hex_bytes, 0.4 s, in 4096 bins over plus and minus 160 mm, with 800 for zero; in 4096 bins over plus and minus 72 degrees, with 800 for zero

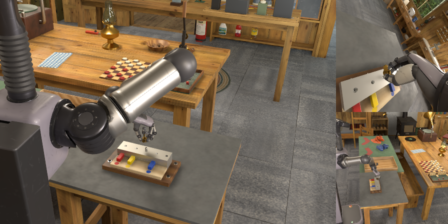R -60 713 1070, -1 100 0, 97 1 22, 10, tips 13 28 104, 20 51 105, 5 50 105, -8 36 47. Base. Camera 816, 2 49 87, 100 -3 0

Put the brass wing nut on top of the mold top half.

7D180282080180080DFFF7FE7C681980481880B804816805800800800800800800
